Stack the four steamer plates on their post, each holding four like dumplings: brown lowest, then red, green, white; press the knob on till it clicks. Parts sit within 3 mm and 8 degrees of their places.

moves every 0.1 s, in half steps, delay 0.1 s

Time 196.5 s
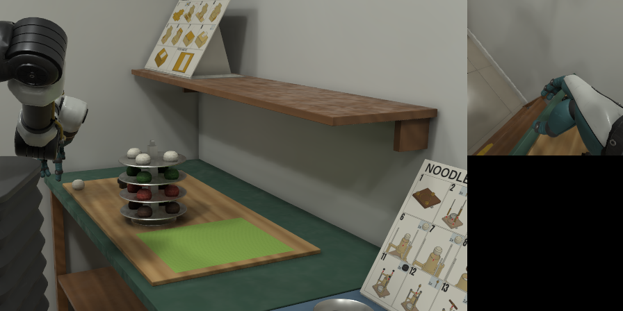C512 R373606685500600500428500569052t515513624i524580625m507580625r490540566l479539559e393560592

B502501498
B509505493
B519511485
B529516478
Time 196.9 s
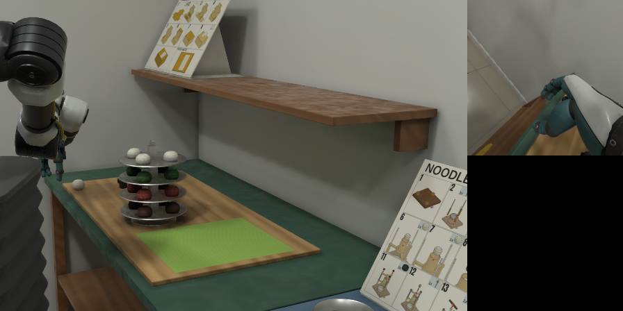C512 R374606686500600501428499569052t515513624i524580625m507580625r490540566l479539559e393560593

B536520473
B541522469
B542523468
B541522468
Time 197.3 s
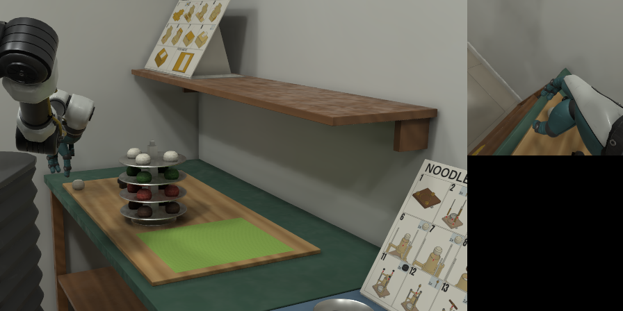C512 R377606700500600501433500575052t515513624i524580625m507580625r490540566l479539559e390560605

B537520471
B530516476
B522511483
B511506491
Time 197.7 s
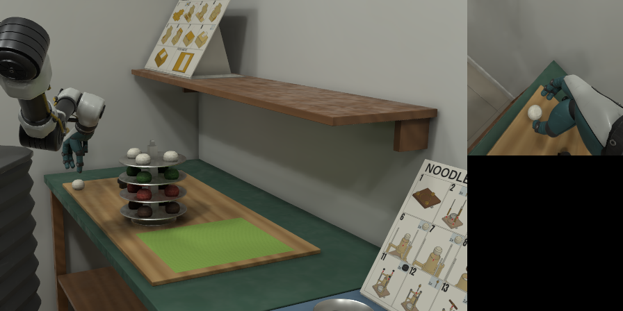C512 R384607714500600500440500580052t515513624i524580625m507580625r490540566l479539559e388561618

hold
hold
hold
hold
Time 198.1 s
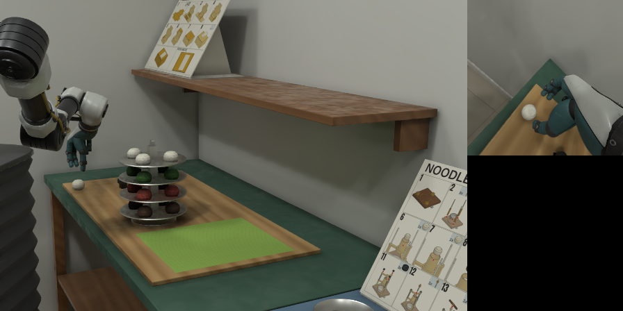C512 R385606716500600501441499581052t515513624i524580625m507580625r490540566l479539559e388561620

hold
hold
hold
hold
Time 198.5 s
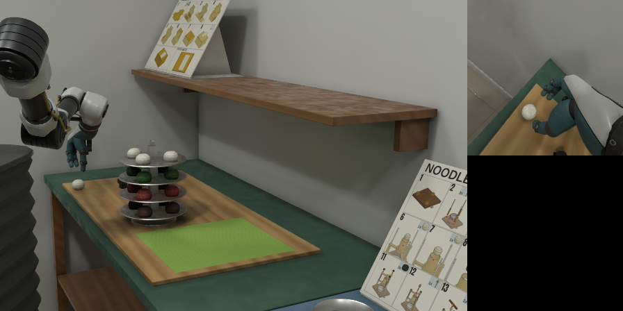C512 R385606717500600500441500581052t515513624i524580625m507580625r490540566l479539559e388560620

R498502496t500501500i500499500m500499500
R496534494t500505500i500495500m500496500
R494564494
R494566494498500500500t500505500i500495500m500496501
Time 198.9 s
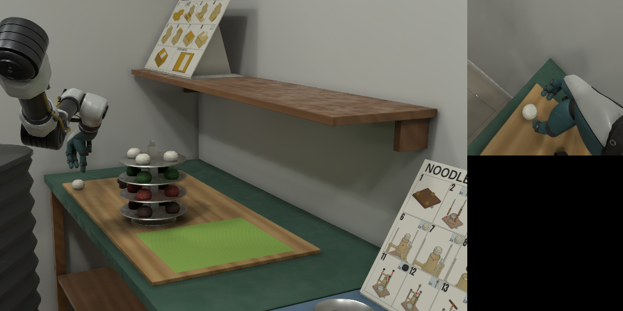C512 R385609716500600501441499581050t515514624i524579626m507578625r490540566l479539559e388561620

R496540498t499504500i500494500m500496501
R498516498t499504500i500494500m500495500
R498504496t500504500i500494500m500494500
Rt500504500i500494500m500494500
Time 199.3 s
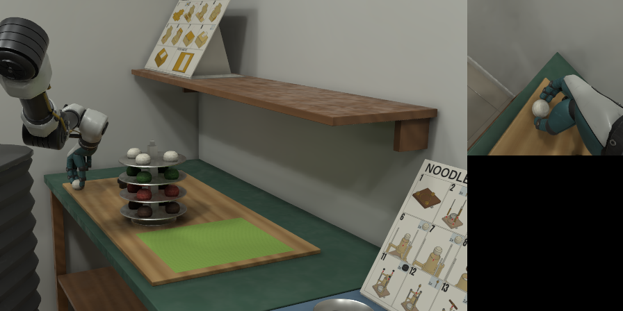C512 R384619716500600500441500581037t515520624i524571626m507573626r490540566l479539559e389560620

Rt500501500i499497500m500495500
Rt500504499m500499499
Rt501509498i499497499m500498498r500500497l500500498
hold
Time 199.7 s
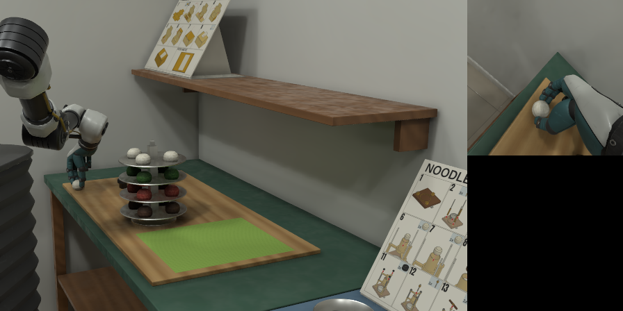C512 R384620716500600500441500581033t515521624i524568626m507569625r490540566l479539559e389561620

R498492498i500496499m500496499r500500497l501500497
R498474498i500495499r500500497
R502454496r500500497l501501498
R519438487r500500497l500500498
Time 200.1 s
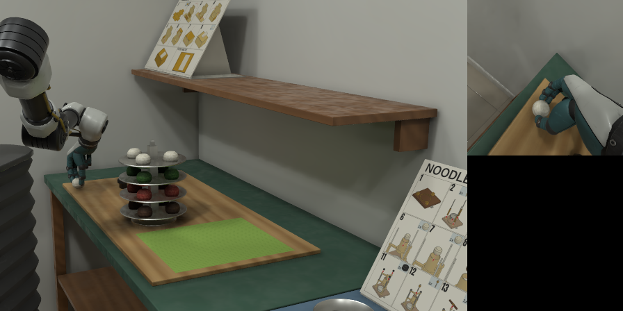C512 R384617716500600500441500581030t515523624i524567626m507568625r490540562l479539556e388561620

R540432471500500502500
R561436454r500501498l500500498
R574438443500498502500
R580444439500498502500
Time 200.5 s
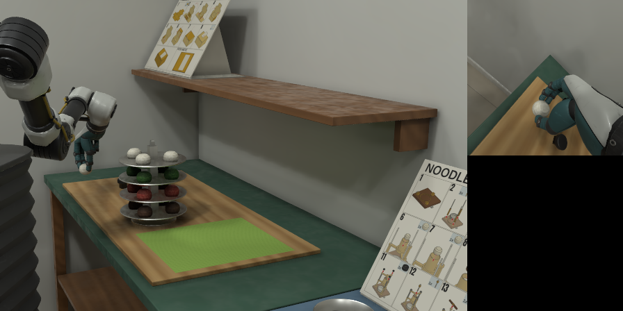C512 R394604709499600500441499581029t515523624i524567625m507568625r491540559l479540554e391566616

R582446436t500507499r499501499l500501499
R580450433500500502500
R580450433
R582448430
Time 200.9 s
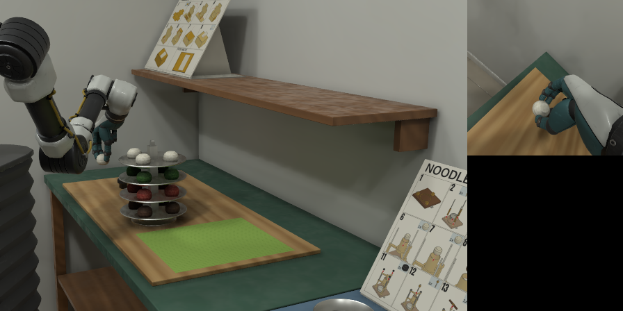C512 R410594695498600502441497581029t515524624i524567625m507568625r490541558l478541552e402573608

R580448433500500502500
R578448433
R580448431
R580448431
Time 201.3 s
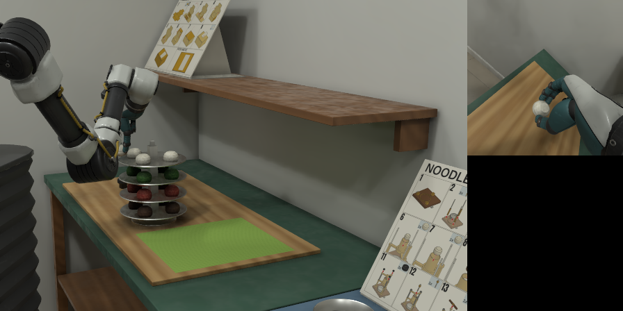C512 R427583681497600502441496581029t515524624i524567625m507568625r490541558l478541552e421576598

R578448431500500498500
R574452431
R570456433498500498500
R566462437
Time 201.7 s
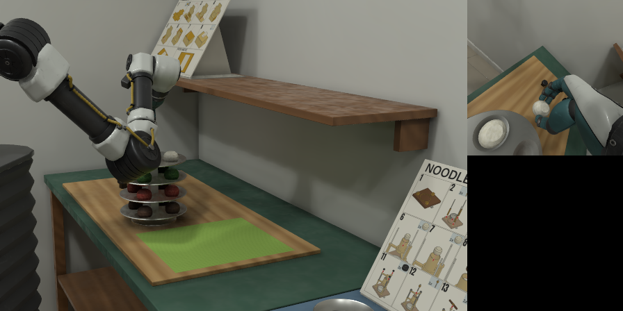C512 R443574667498600502441497581029t515524624i524567625m507568625r490541558l478541552e447569583

R560466442498500498500
R549474453498500498500
R538480465498500498500
R519488483
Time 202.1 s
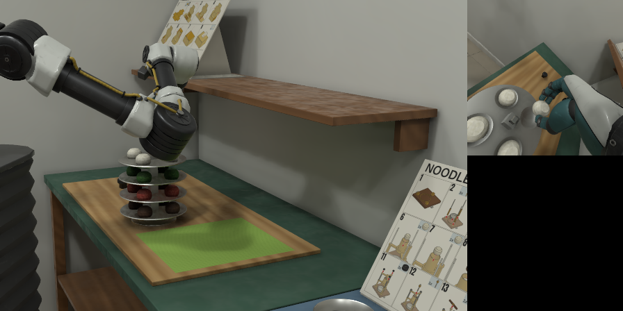C512 R454568655500600501441499581029t515524624i524567625m507568625r490541558l478541552e468551564

hold
hold
hold
hold
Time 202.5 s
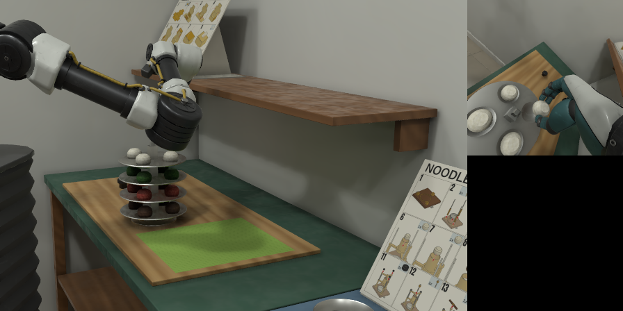C512 R456568654500600500441500581029t515524624i524567625m507568625r490541558l478541552e471545560

R498496500
R496514500
R496544502
R496560502
R496548502
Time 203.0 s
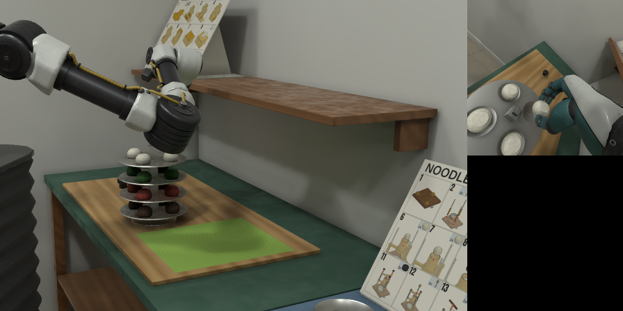C512 R456572654500600500441500581029t515524624i524567625m507568625r490541558l478541552e470548560

R498526500
Rt502507499i499496499r500501499
hold
hold
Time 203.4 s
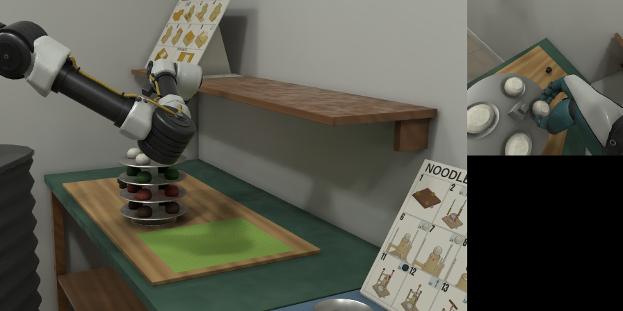C512 R456579654500600500441500581028t515524624i524567625m507568625r490542558l478541552e468552560

Rt500503500i500498500m500498500
Rt499500500i501500500m500501500
Rt499498500i500502500m500503500
R498490500t500496500i500504500m500505500
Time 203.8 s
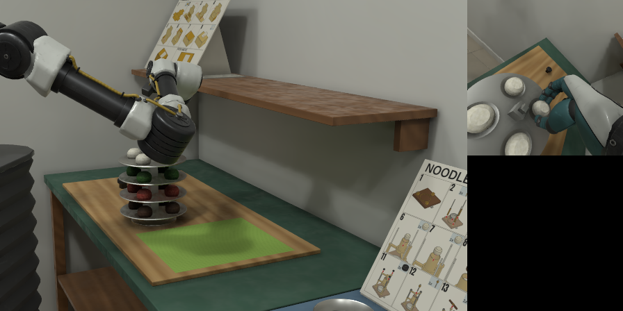C512 R456579654500600500441500581029t515523624i524567626m507568625r490542557l478541552e468552560

R498472500t500490500i500512500m500510500r500500502l500500502
R494456504500502500500t500492500i500512500m500510500r500500504
R484460527500510500500r500499503l501497503
R473474552500518500500r500499502l501498503
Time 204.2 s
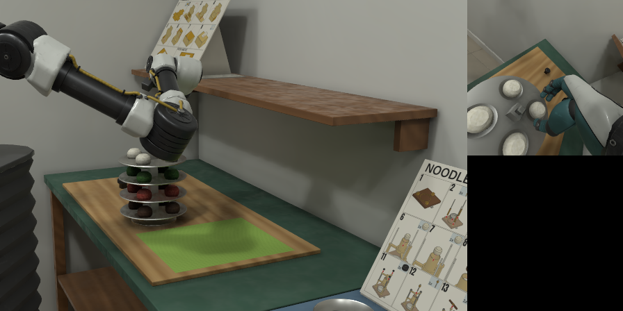C512 R456574655500600500441500581048t515515624i524578626m507578625r490542559l478541554e469550561

R465498570500522502500r500500502l501499503
R461516573500524502500r500500502
R459532573500526502500r500500502l500500502
R459540571500528500500r500500502l500500502
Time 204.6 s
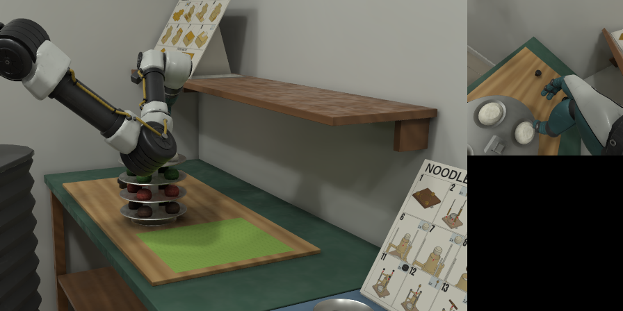C512 R450573667498600501453499588052t515514624i524581626m507580625r490541562l479539557e453565579

R457546571500528498500r500500502
R455552575500528498500
R453554579500530498500r500499501
R449558582500532498500r500499501
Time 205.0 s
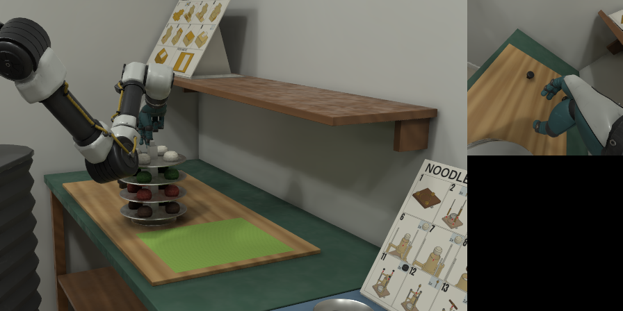C512 R442583683498600500472499596052t515513624i524581626m507580625r490541565l479539559e430574595

R447558582500534498500
R445560584500534498500
R445560582500534496500
R445558580500532496500
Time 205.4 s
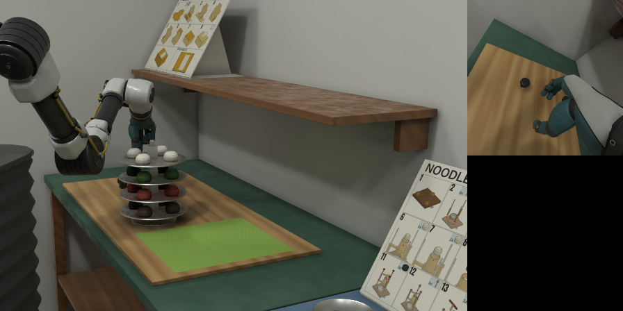C512 R432595700497600500495500600052t515513624i524581626m507580625r490540566l479539559e410573607

R449554572502530496500
R454548563502526496500
R463538549502522496500
R474526536502516498500
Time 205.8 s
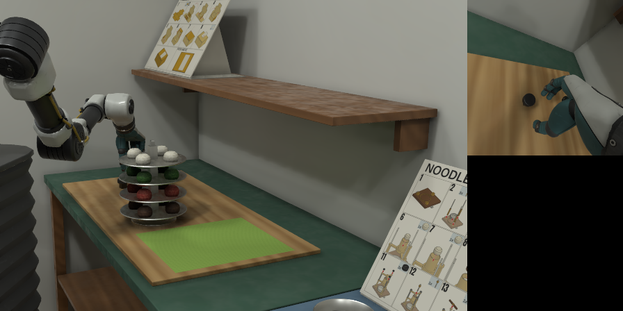C512 R422606716499600499516501599052t515514624i524581626m507580625r490540566l479539559e398566616

R487516517
R494504504502504500500
hold
hold
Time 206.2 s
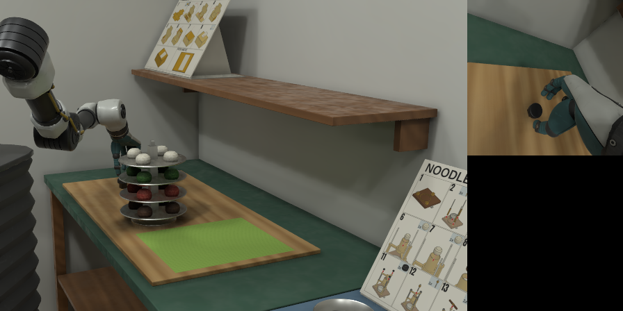C512 R418610721500600499523501597052t515514624i524581626m507580625r490540566l479539559e396561620

R500498498
hold
R500508498t500505500i500495500m499495500
R498524498
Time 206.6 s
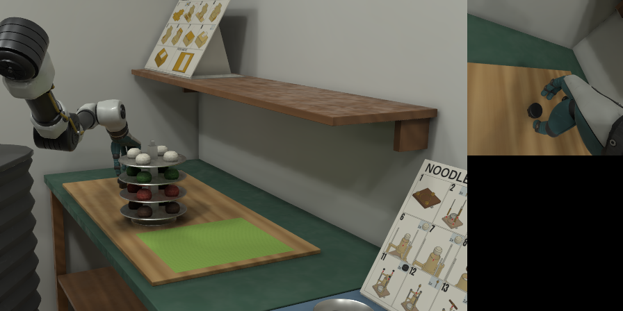C512 R419611721500600500523500597052t515514624i524581626m507580625r490540566l479539559e396562620

R498536498t500505500i500495500m500495500
R498532498t500504500i500494500m500495500
R498520498t500504500i500494500m500495500
R498508498t500504500i500494500m500495500
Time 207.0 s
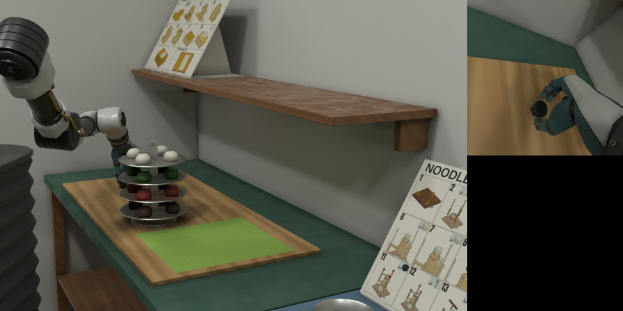C512 R419617721500600500523500597040t515519624i524574626m506574625r490540566l479539559e396561620

Rt500504500i500494500m500495500
Rt500504500i500494500m500495500
Rt501500500i500499500m500495500
R498496496t500502500i499498500m500499500
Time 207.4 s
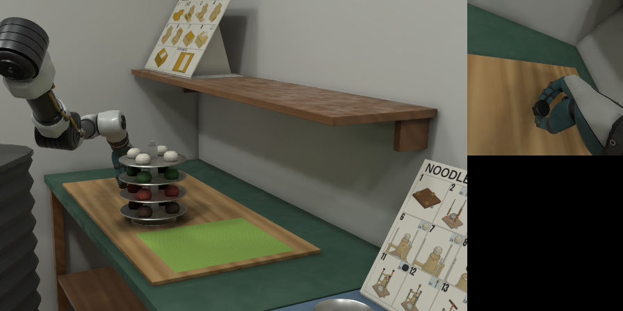C512 R419619721500600500523500597030t515522625i524567626m506568625r490540566l479539559e396561620

Rt501515497i499493498m500495498r500500499l500500499
Rt502527492i498487496m500490496r500500497l501500498
R498484498t503534488i498483494m499486494l501500497
R498464498t503532488r500500497
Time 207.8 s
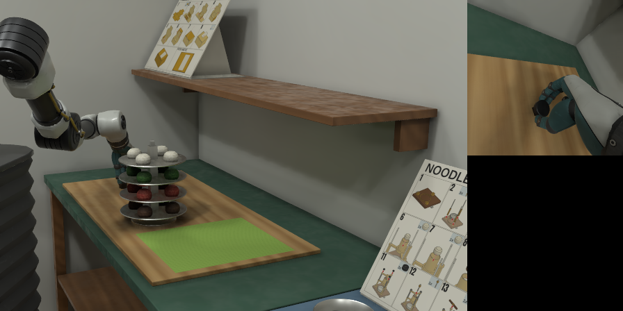C512 R419619721500600500523500597028t515524624i524566626m506567625r490540564l479539558e396561620

R501446492500496498500t504533488i497481494m499484493r500500497l501500497
R507438480500488498500t504532488r500500497
R518438465500480500500r500500497l500501498
R525442452500472502500r500501497l500501498
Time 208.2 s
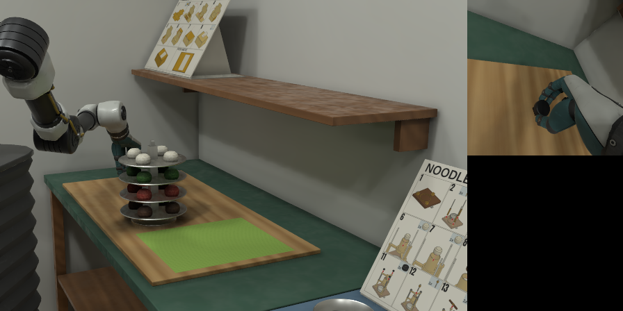C512 R419610719501600500520500598026t514525624i524566626m505566625r490540561l480539555e396564618

R530442442500466500500
R532444434500462500500
R532446432498462500500r499501498l500501499
R531446430498462500500
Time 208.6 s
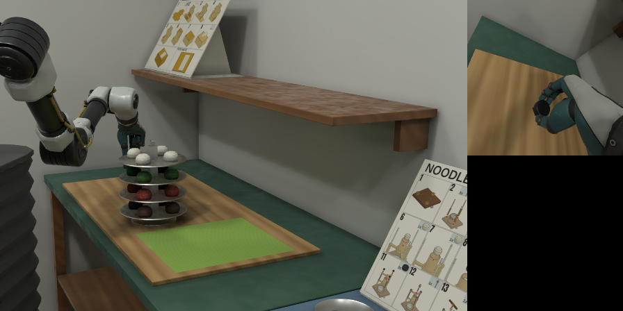C512 R425599708500600501498500600026t514525624i524566626m505566625r490541558l479540553e403570611

R532446432498462500500
R531446430500460500500r500501499l500501499
R531448430500460502500
R531448430498462502500
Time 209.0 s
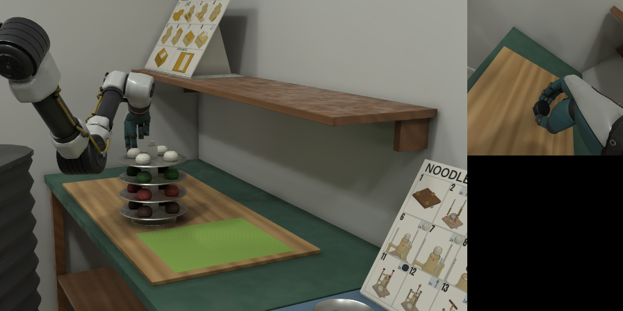C512 R431588694501600500470500596026t514525624i524566626m505566625r490542556l478541552e415574605

R529448430498462500500
R527448430498462500500
R526448432498464502500
R526448434498464502500
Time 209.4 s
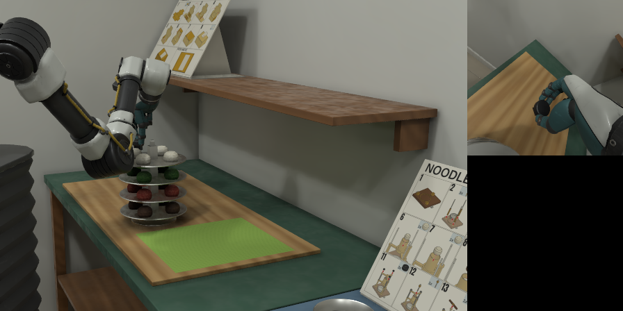C512 R437578680501600500445500584026t514525624i524566626m505566625r490542556l478542551e432572597

R526450434500464502500
R526450434500466502500
R526450434500466500500
R526450432498464500500
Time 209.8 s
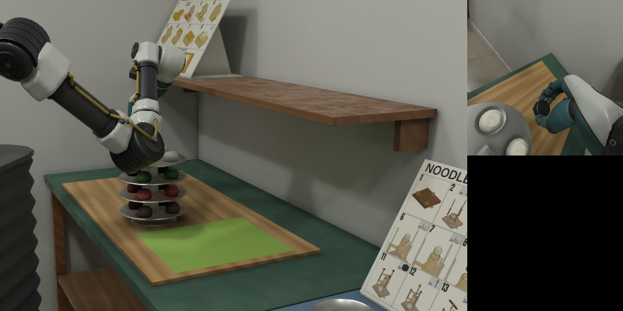C512 R442568666501600501426500567026t514525624i524566626m505566625r490542556l478542551e451564587

R527456428498464502500
R529466424498464502500
R529482426500466502500
R526500434498472502500
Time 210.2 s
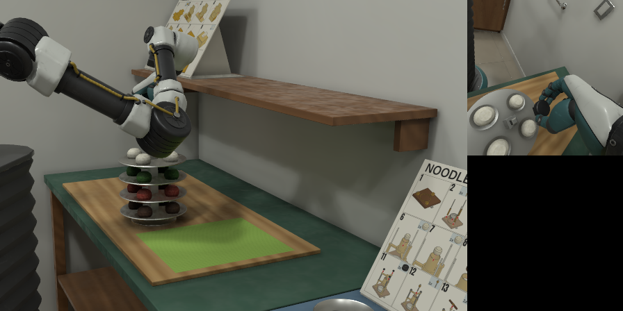C512 R448561651501600500411501546026t514525624i524566626m505566625r490542556l478542551e466551574

R517508453498482500500
R507502480498492500500
R500498496
hold
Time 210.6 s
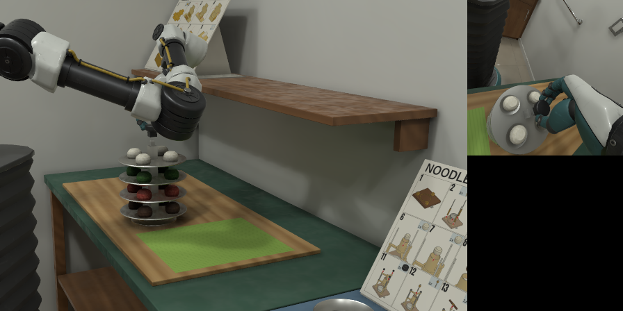C512 R452561641501600500405501532026t514525624i524566626m505566625r490542556l478542551e473540563

hold
hold
hold
R500498500
hold
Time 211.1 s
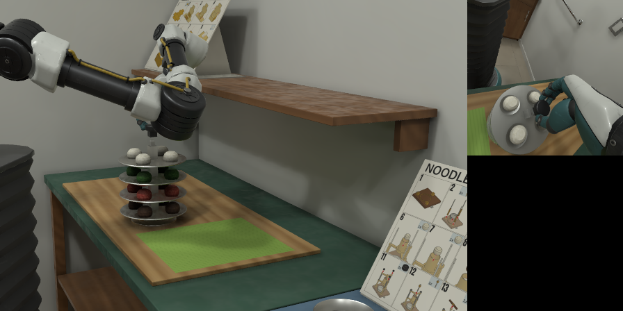C512 R452562641500600499405501533026t514525624i524566626m505566625r490542556l478542551e473540563

hold
hold
R496498500
R496502500500500502500
R496506500
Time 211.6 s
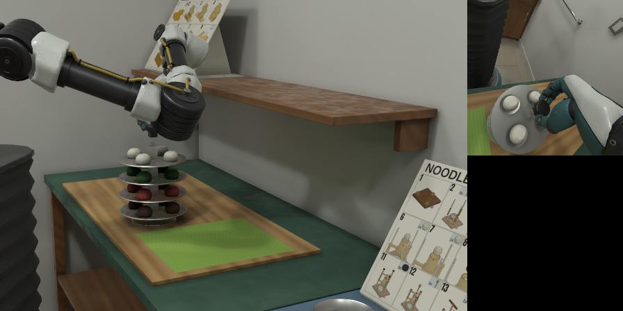C512 R452562642500600499405500533026t514525624i524566626m505566625r490542556l478542551e473540563

R496508500
R496510500
R496510500
R498508498
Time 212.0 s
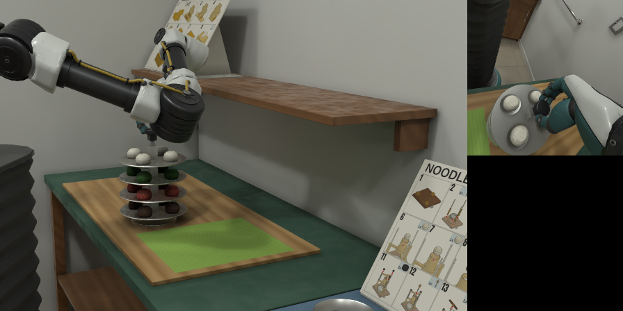C512 R452564642499600499405500533026t514525624i524566626m505566625r490542556l478542551e473541562

R498506498
hold
hold
hold
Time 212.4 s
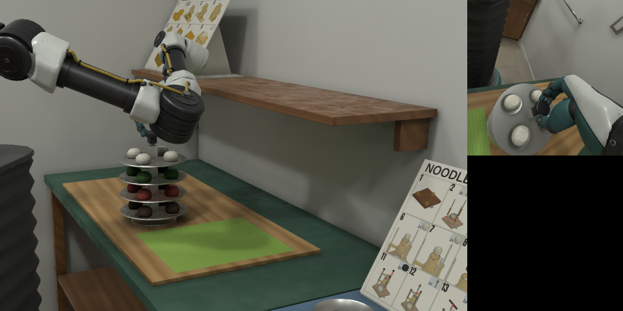C512 R451566641499600500405500533026t514525624i524566626m505566625r490542556l478542551e473542562

R498504500
R498510500
R498514500
R498512500
R498516500
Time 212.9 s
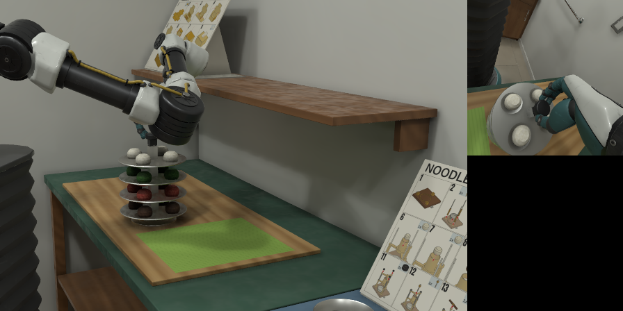C512 R452567642500600500405500533026t514525624i524566626m505566625r490542556l478542551e472543562

R498520500
R498520500
hold
hold
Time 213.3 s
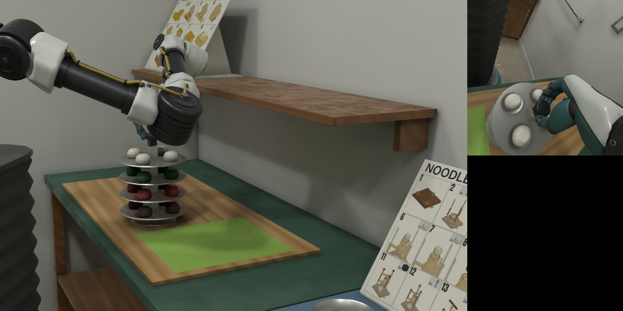C512 R451568641500600500406500533026t514525624i523566626m505566624r490542556l478542551e472543562

R500506500
R500496500
R498494500
R498490500
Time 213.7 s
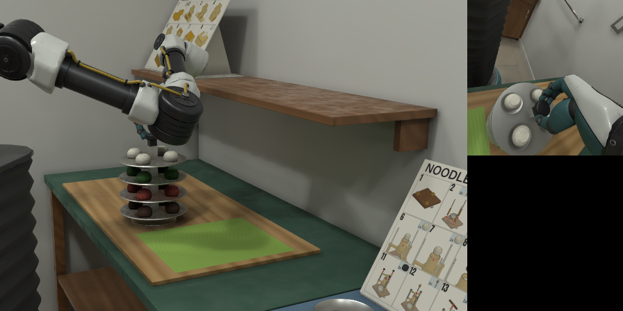C512 R451568642499600500405500533026t514525624i524566626m505566625r490542556l478542551e472543562

hold
hold
R498494498t503525492i498486495m500488495r500501500
Rt501509498i499495499m500496499r500501500
Rt500499500i500501500m500501500r500499500
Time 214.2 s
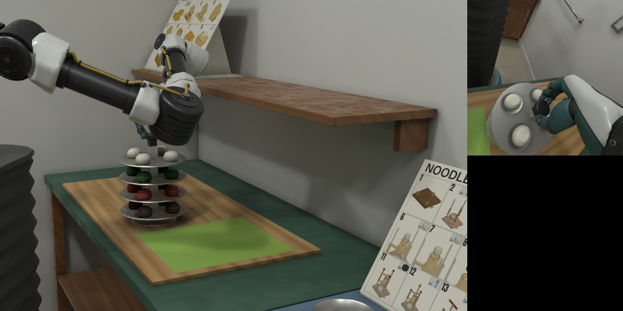C512 R452567642499600499405500533026t514525624i524566626m505566625r490542556l478542551e472543562

R498490500t500497500i500503500m500503500r500499500
R498466500t500495500i500505500m500504500
R492440499t501487500i500515499m500514500r500499504l500498504
R461438493t501490500i500512499m501511500l500499503
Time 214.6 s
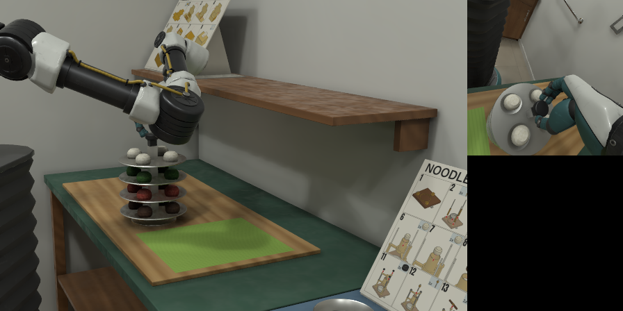C512 R452565642499600500405499533033t514522624i524570626m505570625r490542556l478542551e473542562

R427452485t501495500i500506500r500499507l501498506
R402468480
R396478477i500499500r500500504l501499504
R408484480r500500502
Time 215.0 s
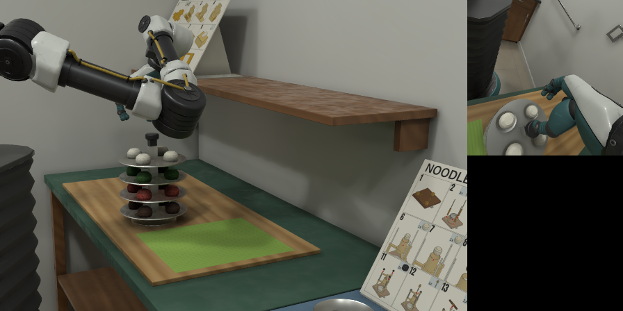C512 R440555639500600500405500533053t515513624i524581626m506581625r490540563l479539557e473540564

R429488483r500500502
R459492491l500500501
hold
R496496500
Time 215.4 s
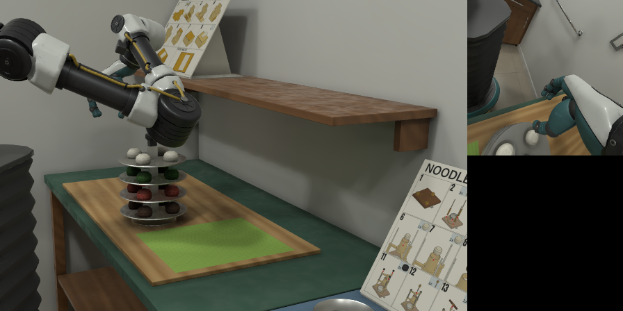C512 R425553636500600500405500533053t515513624i524580625m506581625r490540566l479539559e471545567

hold
hold
hold
hold
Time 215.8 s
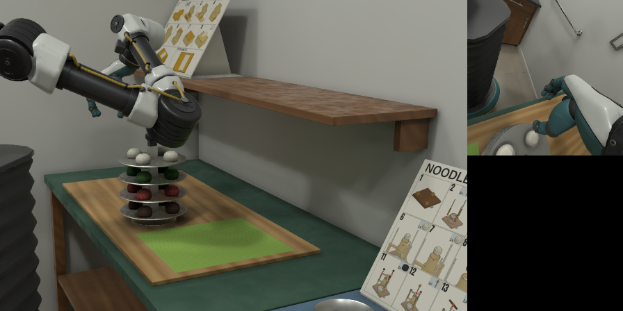C512 R425553636499600500405500533053t515513624i524580625m506581625r490540566l479539560e471545567

hold
hold
hold
hold
